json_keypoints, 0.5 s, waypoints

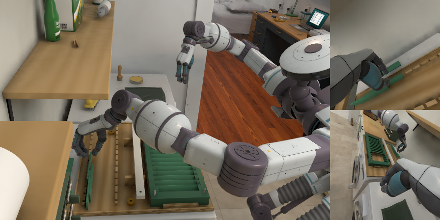R 551 -401 189, 0 0 -100, 58 82 0, 0, tips 22 51 153, 33 64 154, 9 63 154. L 974 50 91, 9 0 -100, -100 1 -9, 15, tips 22 -40 153, 30 -75 154, 6 -76 154. Base. Camera 873 1059 825, -14 -87 -48, -99 12 7
{"right": {"points": [550.2, -400.4, 309.1, 544.8, -408.8, 189.1, 556.3, -392.4, 189.1], "thumb": [21.8, 50.9, 152.7], "index": [33.3, 64.0, 154.4], "middle": [8.8, 63.2, 153.8]}, "left": {"points": [963.8, 50.1, 210.4, 956.8, 50.5, 89.4, 991.3, 50.2, 92.3], "thumb": [21.8, -40.5, 152.6], "index": [29.8, -75.3, 153.8], "middle": [5.9, -75.7, 153.7]}, "base": [0.0, 0.0, 0.000]}

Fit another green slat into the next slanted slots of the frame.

{"right": {"points": [550.2, -400.4, 309.1, 544.8, -408.8, 189.1, 556.4, -392.4, 189.1], "thumb": [22.2, 52.3, 152.0], "index": [33.5, 62.5, 154.0], "middle": [8.7, 62.4, 153.5]}, "left": {"points": [963.7, 50.0, 205.1, 955.8, 50.4, 84.0, 992.1, 50.1, 87.1], "thumb": [21.7, -39.3, 153.6], "index": [29.8, -76.4, 155.0], "middle": [5.4, -76.5, 154.9]}, "base": [-0.1, 0.0, 0.000]}
